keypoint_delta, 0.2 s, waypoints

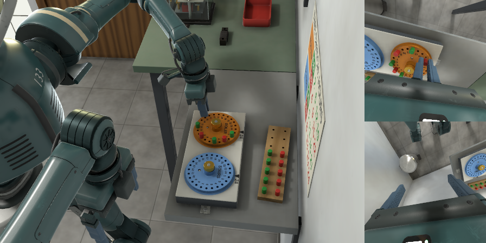R -176 638 403, 0 100 0, 36 0 93, 110. L -15 812 821, 12 99 -2, 18 0 98, 11. Base. Camera 885, -7 72 69, 100 9 0

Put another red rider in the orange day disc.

R500500500 L501501500498501496500501505 B500500500
